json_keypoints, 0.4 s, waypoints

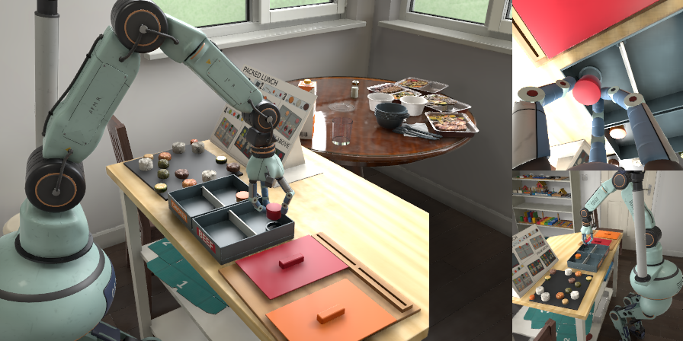R 445 59 81, 6 -4 -100, -82 57 -8, 27, tips 0 -44 146, 8 6 146, -9 6 146. Base. Camera 196 -1033 752, 18 88 -45, 98 -20 0
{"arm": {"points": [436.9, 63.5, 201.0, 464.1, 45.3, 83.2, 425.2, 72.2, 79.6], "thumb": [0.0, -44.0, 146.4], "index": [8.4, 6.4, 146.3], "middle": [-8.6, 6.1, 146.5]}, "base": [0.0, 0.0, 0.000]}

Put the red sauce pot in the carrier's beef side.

{"arm": {"points": [432.6, 64.6, 200.6, 458.8, 48.9, 83.4, 432.2, 67.4, 79.5], "thumb": [0.0, -34.9, 145.1], "index": [4.7, 1.7, 143.7], "middle": [-4.5, 1.7, 143.1]}, "base": [-0.1, -0.1, 0.000]}
